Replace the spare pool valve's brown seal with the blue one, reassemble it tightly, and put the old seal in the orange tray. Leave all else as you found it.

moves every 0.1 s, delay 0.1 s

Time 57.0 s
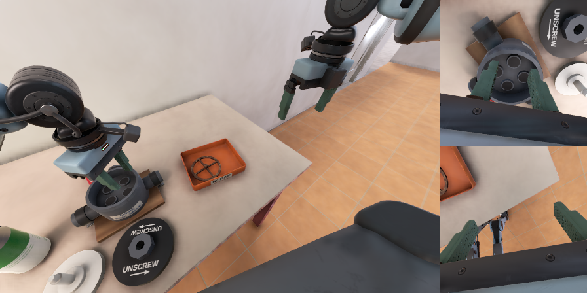C546 R557555336500600500595500531110e616496287 L439580300500600501487500401044e386519248

L456500471
L455500470
L455500470e478509452
L455500470e482508451
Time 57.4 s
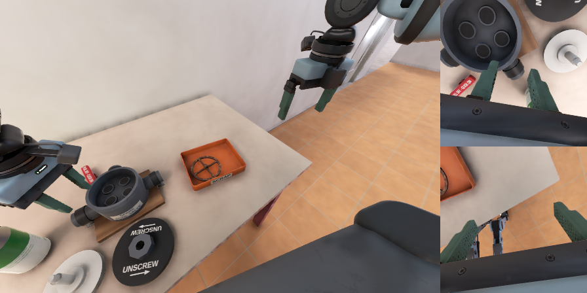C546 R557555336500600500595500531110e617496287 L420580287500600500487500401044e373523229

L456500471
L456500471
L456501471500500500500
L455501470
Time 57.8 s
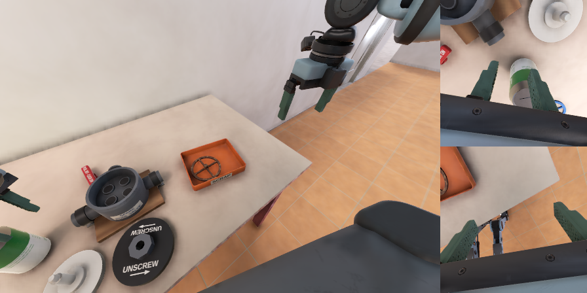C546 R557555336500600500595500531110e617496287 L400580274500600500487500401044e366528207

L455500470
L455500471
L456500471
L455502471
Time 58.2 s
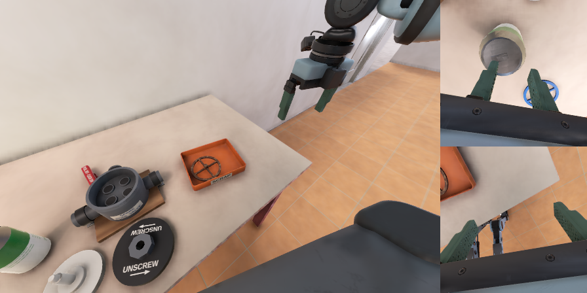C546 R557555336500600500595500531110e616496287 L380580261500600500487501401044e366536187

L455504471
L456507471
L457510471
L459517473
